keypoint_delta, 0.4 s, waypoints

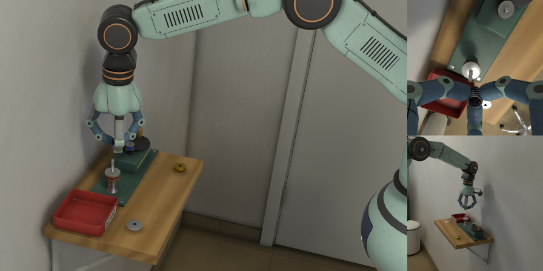R -117 664 1058, 0 100 0, 95 0 -30, 12, tips 0 -15 131, 12 7 131, -12 6 131. Camera 780, 5 51 86, 100 -9 0

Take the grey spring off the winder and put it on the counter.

R566512521512499496489499504t500504497i493496495m507496495
